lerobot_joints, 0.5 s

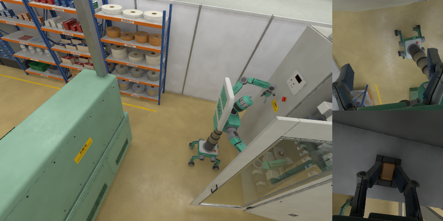R joints 73 55 118 75 -115 -70 22, 691 -524 131, 53 -5 -84, -10 -100 0, 21. L joints 152 32 48 82 -42 -98 33, 483 302 441, 0 0 -100, 0 -100 0, 116. Torso joints 367. Base. Camera -722 -1326 1713, -4 67 -74, 99 14 8
{"right_j1.pos": 72.9, "right_j2.pos": 55.4, "right_j3.pos": 117.5, "right_j4.pos": 74.5, "right_j5.pos": -115.0, "right_j6.pos": -69.7, "right_j7.pos": 22.4, "right_grip.pos": 18, "left_j1.pos": 151.7, "left_j2.pos": 32.5, "left_j3.pos": 47.7, "left_j4.pos": 81.7, "left_j5.pos": -42.5, "left_j6.pos": -97.8, "left_j7.pos": 33.1, "left_grip.pos": 100, "t1.pos": 367.4, "forward.pos": 0.0, "left.pos": 0.0, "turn_left.pos": 0.0}

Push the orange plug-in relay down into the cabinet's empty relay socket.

{"right_j1.pos": 72.6, "right_j2.pos": 55.3, "right_j3.pos": 117.4, "right_j4.pos": 74.3, "right_j5.pos": -114.7, "right_j6.pos": -69.6, "right_j7.pos": 22.3, "right_grip.pos": 40, "left_j1.pos": 151.7, "left_j2.pos": 32.4, "left_j3.pos": 47.7, "left_j4.pos": 81.5, "left_j5.pos": -42.4, "left_j6.pos": -97.8, "left_j7.pos": 33.0, "left_grip.pos": 100, "t1.pos": 367.2, "forward.pos": 0.0, "left.pos": 0.0, "turn_left.pos": 0.0}
